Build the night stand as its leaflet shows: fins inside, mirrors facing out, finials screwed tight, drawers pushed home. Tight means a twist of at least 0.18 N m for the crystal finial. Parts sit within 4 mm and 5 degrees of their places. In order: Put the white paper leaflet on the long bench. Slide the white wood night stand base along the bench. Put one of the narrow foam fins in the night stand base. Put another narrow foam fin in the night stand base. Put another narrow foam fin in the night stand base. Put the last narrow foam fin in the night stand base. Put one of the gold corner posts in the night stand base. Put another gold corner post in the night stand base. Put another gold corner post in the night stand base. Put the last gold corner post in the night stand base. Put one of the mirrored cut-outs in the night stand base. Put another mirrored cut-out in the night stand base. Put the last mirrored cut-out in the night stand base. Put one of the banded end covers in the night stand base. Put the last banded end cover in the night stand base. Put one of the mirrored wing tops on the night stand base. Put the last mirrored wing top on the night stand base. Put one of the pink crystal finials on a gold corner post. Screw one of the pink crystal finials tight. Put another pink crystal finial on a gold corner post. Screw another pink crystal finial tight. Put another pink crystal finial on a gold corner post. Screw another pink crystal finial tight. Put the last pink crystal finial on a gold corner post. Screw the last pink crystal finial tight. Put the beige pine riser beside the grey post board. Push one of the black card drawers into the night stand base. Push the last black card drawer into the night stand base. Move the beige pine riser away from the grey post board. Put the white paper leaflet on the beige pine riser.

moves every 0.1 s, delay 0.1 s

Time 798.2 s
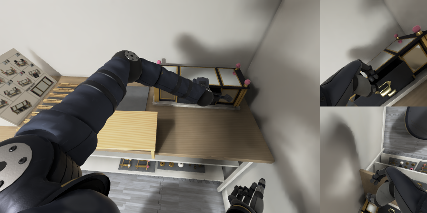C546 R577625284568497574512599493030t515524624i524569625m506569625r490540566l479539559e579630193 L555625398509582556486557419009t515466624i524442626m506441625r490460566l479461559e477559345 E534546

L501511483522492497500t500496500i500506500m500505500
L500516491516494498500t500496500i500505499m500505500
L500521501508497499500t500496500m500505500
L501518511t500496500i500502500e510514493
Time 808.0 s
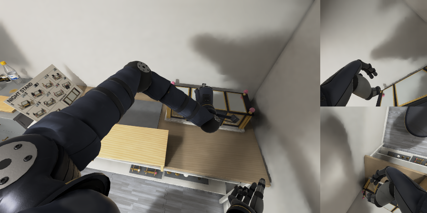C546 R577625284568497574512599493030t515524624i524569625m506569625r490540566l479539559e579630193 L554621385506567574494575434030t515476625i524431626m506431625r490460566l479461560e482564343 E534546

L499499500 B500500556
B500500561
B500500566
L499500500 B500500570
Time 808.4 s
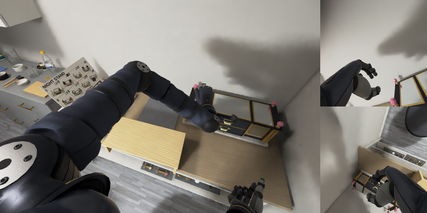C546 R577625284568497574512599493030t515524624i524569625m506569625r490540566l479539559e578630191 L554620385506567574494575434030t515476625i524431626m506431625r490460566l479461560e485564343 E534546

L499500500500499500500 B500500573
B500500577
R500499501 B500500580
B500500582
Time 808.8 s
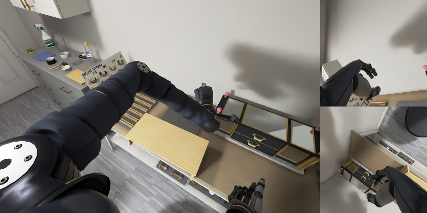C546 R577625284568497574512599493030t515524624i524569625m506569625r490540566l479539559e579630194 L553620385505567574495575434030t515476625i524431626m506431625r490460566l479461560e482565343 E534546

R499500500 B500500584
B500500586
L499499499 B500500586
B500500586
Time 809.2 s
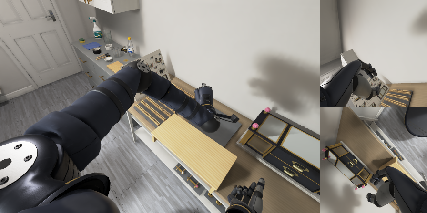C546 R577625284568497574512599493030t515524624i524569625m506569625r490540566l479539559e579630193 L553621385505567574495574433030t515476625i524431626m506431625r490460566l479461560e482565343 E534546

B500500585
B500500584
B500500582
B500500580
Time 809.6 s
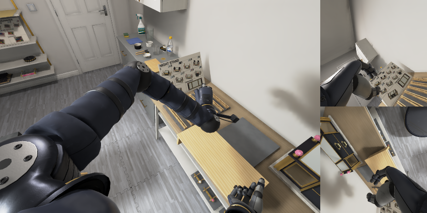C546 R577625284568497574512599493030t515524624i524569625m506569625r490540566l479539559e579630193 L553620385505567574495574433030t515476625i524431626m506431625r490460566l479461560e482564343 E534546

B500500578
B500500574
B500500570
B500500565
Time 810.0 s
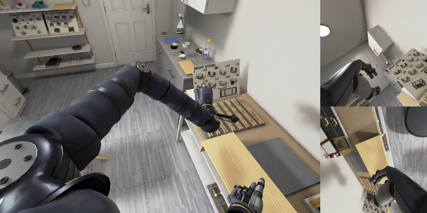C546 R577625284568497574512599493030t515524624i524569625m506569625r490540566l479539559e579630193 L553620385505567574495575434030t515476625i524431626m506431625r490460566l479461560e482564343 E534546

L501500499 B500500561
B500500555
B500500550
B500500544
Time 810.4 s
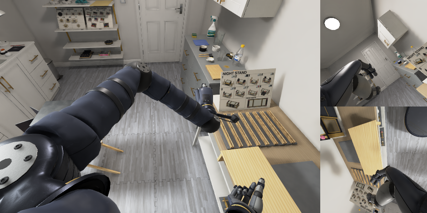C546 R577625284568497574512599493030t515524624i524569625m506569625r490540566l479539559e579630193 L554620385505567574495575434030t515476625i524431626m506431625r490460566l479461560e482565343 E534546

R501500499 B500500538
L501500500 B500500531
B500500524
B500500517
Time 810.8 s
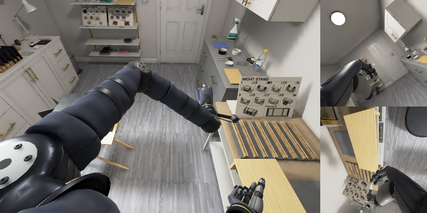C546 R577625284568497574512599493030t515524624i524569625m506569625r490540566l479539559e579630193 L554620385505567574495575434030t515476625i524431626m506431625r490460566l479461560e482565343 E534546

R501500499 L502499499500501500500 B500500511
hold
hold
L500500499
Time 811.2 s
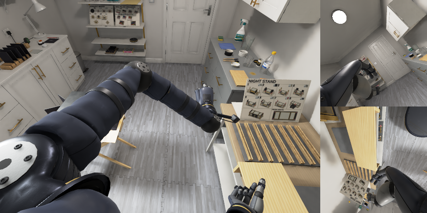C546 R577625284568497574512599493030t515524624i524569625m506569625r490540566l479539559e579630193 L554620385506567574494575434030t515476625i524431626m506431625r490460566l479461560e482565343 E534546

hold
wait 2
E498501
E485502
E461504
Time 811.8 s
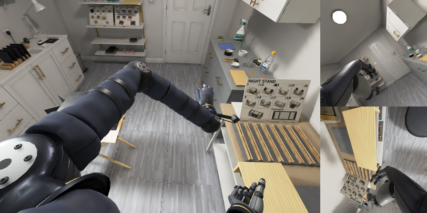C546 R577625284568497574512599493030t515524624i524569625m506569625r490540566l479539559e579630193 L554620385506567574494575434030t515476625i524431626m506431625r490460566l479461560e482565343 E533546

E430507
E399510
E372512
E353514
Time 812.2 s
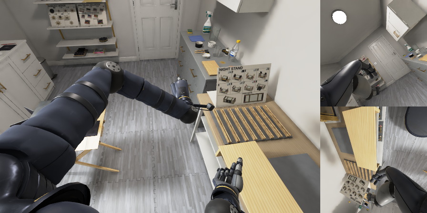C548 R557624305542497591513599497030t515524624i524569625m506569625r490540566l479539559e587629220 L504620395483567573515575435030t515476625i524431626m506431625r490460566l479461560e448564332 E516548

E341515
E337516
E343516
E356514
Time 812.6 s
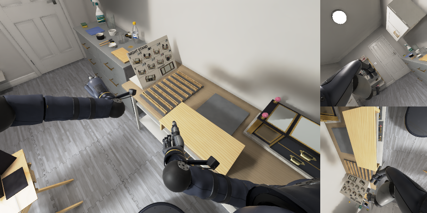C551 R498623325476497597512599506030t515524624i524569625m506569625r490540566l479539559e574628277 L400619362441567546552575459030t515476625i524431626m506431625r490460566l479461560e396563278 E477552

E378512
E406509
E440506
hold
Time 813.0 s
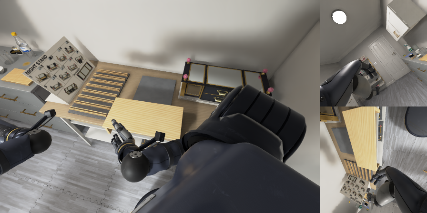C554 R455622314434497575508599511030t515524624i524569625m506569625r490540566l479539559e545627307 L352618302427567514565575487030t515476625i524431626m506431625r490460566l479461560e386562226 E450554

hold
hold
hold
hold
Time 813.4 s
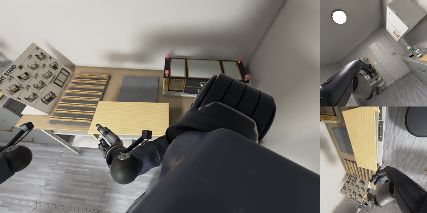C555 R446622309426497567507599512030t515524624i524569625m506569625r490540566l479539559e537627312 L345617286426567506566575494030t515476625i524431626m506431625r490460566l479461560e387562214 E443555

hold
R501500500500501500500t500499500i500502500m500501500
R504501501499504501500t500498500m500502500
R508504503498508501500
R514511506497513502500e509504484
R519519509497517503500e518505474
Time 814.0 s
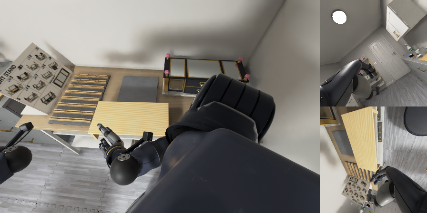C555 R449623310432498573507599509034t515522624i524571625m506571625r490540566l479539559e538628308 L345617286426567506566575494030t515476625i524431626m506431625r490460566l479461560e387562214 E443555

R522533510497519504500e524503475
R522545510497518504500e522500483
R519552508497515503500
R514555507497511502500
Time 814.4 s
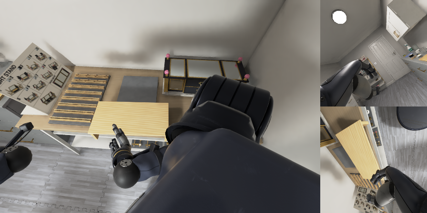C555 R457636315451498587504600504034t515522624i524571625m506571625r490540566l479539559e546629301 L345617286426567506566575495030t515476625i524431626m506431625r490460566l479461560e387562214 E443555

R510557505498509502500
R507557503499507501500
R505557502499505501500
R503556503498503501500
